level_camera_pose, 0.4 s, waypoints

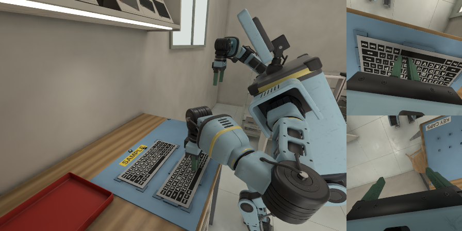R 277 211 1009, 0 100 0, -51 0 -86, 110. L 91 436 514, 1 100 1, -44 1 -90, 15. Base. Camera 462, 0 40 92, 100 -1 0
R569553502500600500449500414110 L523609378501600501456501410015 B500500500

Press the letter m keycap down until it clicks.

L523609378501600501457501410019
